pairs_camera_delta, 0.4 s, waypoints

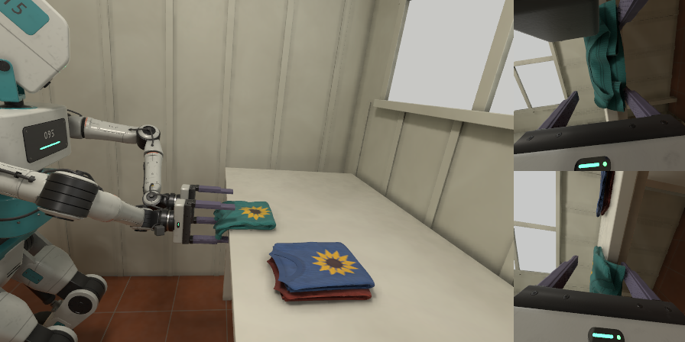R -86 164 876, 98 8 16, -12 95 29, 102. L -102 126 1003, 98 8 15, -12 95 29, 102. Base. Camera 434, 9 -95 -29

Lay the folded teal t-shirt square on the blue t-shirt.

R: position x=-18 y=-15 z=-8 | L: position x=-18 y=-17 z=-8 rotation rx=+0.0 ry=-0.1 rz=+0.0 | base forward=+0 left=+0 turn_left=+0.0
